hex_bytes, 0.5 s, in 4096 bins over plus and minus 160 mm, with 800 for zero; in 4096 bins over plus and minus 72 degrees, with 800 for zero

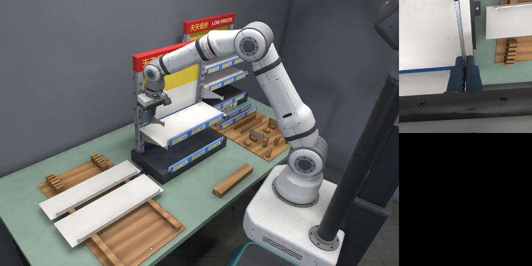R -144 675 1059, -12 99 12, -70 0 -71, 2. Base. Camera 937, 5 57 82, 100 -8 0

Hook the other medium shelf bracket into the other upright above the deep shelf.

7C17E480A800800800FF5800800800
